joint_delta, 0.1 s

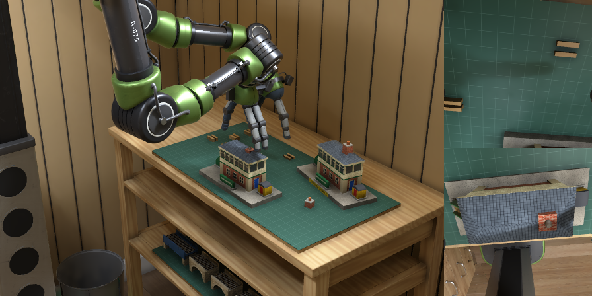R joints -9 3 100 39 -95 105, 474 -91 148, -1 0 -100, 0 -100 0, 126, tips 0 -75 145, 12 74 147, -12 74 147. L joints -14 36 42 41 -72 93, 643 9 93, 0 0 -100, 0 -100 0, 126, tips 0 74 145, 12 -73 146, -12 -73 147. Torso joints 825. Base. Camera -471 -1318 862, 53 73 -44, 81 -59 -1

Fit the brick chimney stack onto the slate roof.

R500502509501490508500t500500500i500499500m500499500 Lt500500500i500500500m500500500 B500500500
